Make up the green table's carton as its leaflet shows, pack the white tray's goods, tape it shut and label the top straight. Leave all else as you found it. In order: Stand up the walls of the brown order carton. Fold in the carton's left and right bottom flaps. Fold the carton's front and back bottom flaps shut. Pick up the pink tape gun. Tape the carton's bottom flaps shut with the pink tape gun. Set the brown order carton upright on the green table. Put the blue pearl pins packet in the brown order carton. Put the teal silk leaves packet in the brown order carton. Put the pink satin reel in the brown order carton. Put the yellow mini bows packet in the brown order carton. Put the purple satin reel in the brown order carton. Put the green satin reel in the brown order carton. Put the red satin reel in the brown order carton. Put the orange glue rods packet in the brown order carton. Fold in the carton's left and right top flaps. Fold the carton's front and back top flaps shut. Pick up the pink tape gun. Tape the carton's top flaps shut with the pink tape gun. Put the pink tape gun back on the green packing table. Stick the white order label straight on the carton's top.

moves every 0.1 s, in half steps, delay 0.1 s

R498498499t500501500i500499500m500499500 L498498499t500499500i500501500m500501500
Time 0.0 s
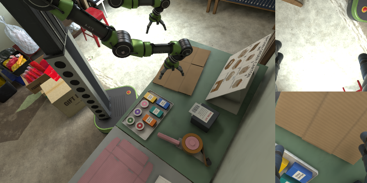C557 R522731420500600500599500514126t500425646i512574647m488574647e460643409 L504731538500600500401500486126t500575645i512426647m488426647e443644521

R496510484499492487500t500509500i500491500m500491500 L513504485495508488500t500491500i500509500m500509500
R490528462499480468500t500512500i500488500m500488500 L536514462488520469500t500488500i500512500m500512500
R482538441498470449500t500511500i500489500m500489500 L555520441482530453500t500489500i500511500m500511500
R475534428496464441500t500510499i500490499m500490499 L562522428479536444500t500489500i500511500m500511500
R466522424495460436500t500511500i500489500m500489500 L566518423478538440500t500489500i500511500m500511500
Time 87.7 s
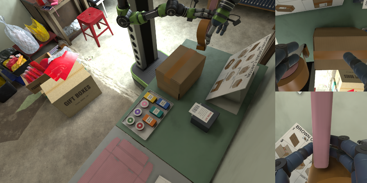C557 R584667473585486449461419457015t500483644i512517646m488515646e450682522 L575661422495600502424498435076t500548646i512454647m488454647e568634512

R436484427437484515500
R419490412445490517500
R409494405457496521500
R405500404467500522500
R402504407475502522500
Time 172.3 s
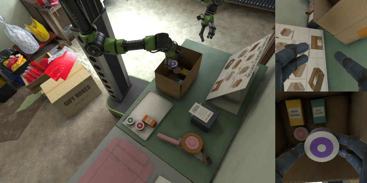C557 R524713426507600494440500420048t500467645i512533646m488532646e424649422 L582704469483543411454576546044t500531645i512471646m488470646e521632517

R487624501505500506500
R487620501
R490614499503500503500
R492604500
R492582500501500502500
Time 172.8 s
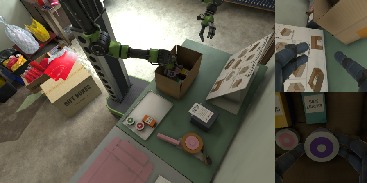C557 R522739426504600497440500420048t500467645i512533646m488532646e432648422 L582704469483543411454576546044t500531645i512471646m488470646e521632517

R494560500t500510498i500491499m500493499
R496536499t500503500i500497500m500498500
Rt500499500i500501500m500501500
Rt500498500i500502500m500502500
Rt500497500i500503500m500503500
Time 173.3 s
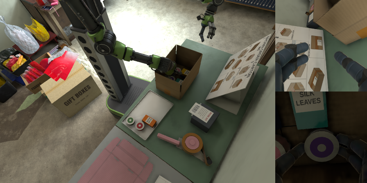C557 R522749426503600498440500420051t500465645i512534647m488533646e437647421 L582704469483543411454576546044t500531645i512471646m488470646e521632517

Rt500496500i500504500m500504500
R498498499t500495500m500505500
Rt500497500
hold
hold
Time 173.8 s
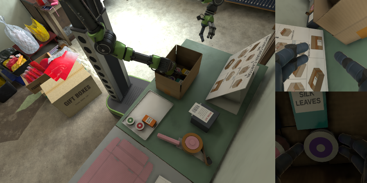C557 R522749426503600498440500420061t500460645i512538647m488539646e437647421 L582704469483543411454576546044t500531645i512471646m488470646e521632517

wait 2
R500460500
R502420501499500498500
R502380499497500495500
R502360499497500495500
R507350498495500494500
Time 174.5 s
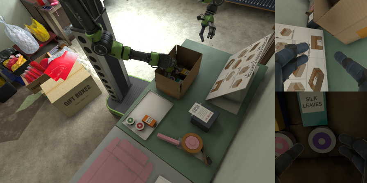C557 R523736426504600497440500420061t500460645i512538647m488539646e428648422 L582704469483543411454576546044t500531645i512471646m488470646e521632517

R509346498494500492500
R511346497492500491500
R509350492494502492500t500501500i500499500m500499500
R483380460502508494500t500505500i500496500m500496500
R452418422510516495500t500501500i500499500m500499500
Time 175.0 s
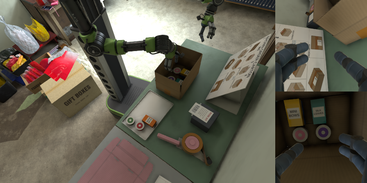C557 R525705425510599493440500420061t500461645i512538647m488538646e422649423 L582704469483543411454576546044t500531645i512471646m488470646e521632517

R425460391516524496500t500506500i500495500m500495500
R410490378518528497500t500499500i500501500m500501500
R402512376516530494500i500501500m500501500
R399526379514532494500
R398540383510536495500
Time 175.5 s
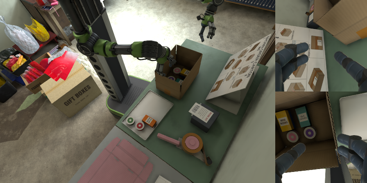C557 R510699403514599502427511432057t500463645i512536647m488537646e409649427 L582704469483543411454576546044t500531645i512471646m488470646e521632517

R397550389507538496500
R395560395503538497500
R396566399500538500500
R394574405498538501500
R395578409497538503500
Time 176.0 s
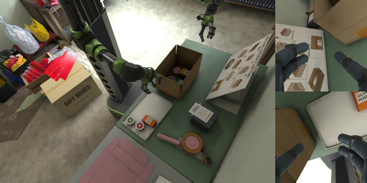C557 R489710381517598502413517454058t500462645i512537647m488537646e406648436 L582704469483543411454576546044t500531645i512471646m488470646e521632517

R391584415496538505500
R390586418494538507500
R389586422494538507500
R388584426491538508500
R389580429491536508500
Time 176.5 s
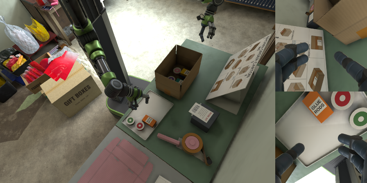C557 R467727364515599496403514478058t500462645i512537647m488537646e412648439 L582704469483543411454576546044t500531645i512471646m488470646e521632517

R396574435490532507500
R426552454492522506500
R457528475
hold
hold
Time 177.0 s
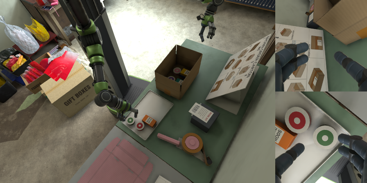C557 R451738354510599490401510495058t500462645i512537647m488537646e415648436 L582704469483543411454576546044t500531645i512471646m488470646e521632517

hold
hold
R500524500507500510500
R502546499515502519500
R502562499515502519500
